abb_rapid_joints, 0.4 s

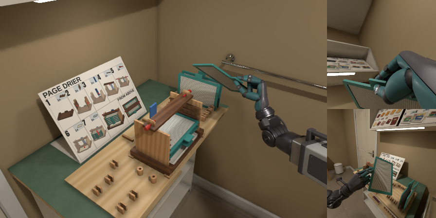R joints 29 73 21 -9 56 63, 651 -266 298, 97 15 19, -5 -64 76, 0, tips 15 38 122, 22 54 121, 6 53 122, -7 28 64, -16 31 56. Torso joints 661. Base. Camera 351 481 695, 54 -61 -57, -74 -67 2
MoveAbsJ [29.5,73.0,21.4,-9.3,55.6,62.6], vmax, fine, tool0;
g_MoveTo 0.5;
Set_thumb [15.2,38.3,121.7];
Set_index [22.2,54.3,121.0];
Set_middle [6.3,53.2,122.5];
Set_ring [-7.5,28.2,64.2];
Set_little [-16.5,30.5,56.2];
Set_torso [661.2];
Set_base [0.0,0.0,0.0];

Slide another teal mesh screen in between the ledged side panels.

MoveAbsJ [34.0,63.3,20.6,-23.6,89.3,65.1], vmax, fine, tool0;
g_MoveTo 0.0;
Set_thumb [18.6,61.0,111.3];
Set_index [20.8,44.4,117.0];
Set_middle [5.4,42.6,116.5];
Set_ring [-7.7,28.4,63.0];
Set_little [-15.8,30.6,56.7];
Set_base [-0.1,0.0,0.0];
